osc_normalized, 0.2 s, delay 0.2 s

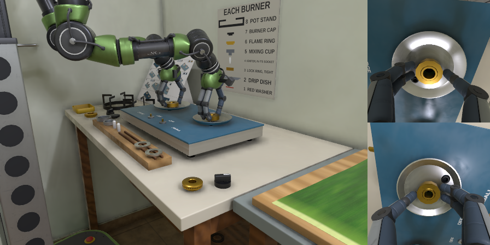R 420 -396 906, -1 0 -100, -100 -6 1, 47, tips 0 -32 145, 12 31 147, -12 32 147. L 470 -128 905, -1 0 -100, 98 -20 -1, 55, tips 0 37 145, 12 -35 146, -12 -35 147. Base. Camera -265 -991 1131, 65 71 -27, 73 -69 -3

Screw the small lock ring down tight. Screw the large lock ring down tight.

[0.000, 0.000, 0.000, 0.003, 0.001, 0.659, 0.22, 0.000, 0.000, 0.000, 0.000, 0.010, 0.000, 0.000, 0.000, 0.000, 0.001, -0.001, -0.001, 0.004, 0.004, 0.661, 0.09, 0.000, 0.000, 0.000, 0.000, 0.000, 0.000, 0.000, -0.006, 0.000, 0.000, 0.000, 0.000]
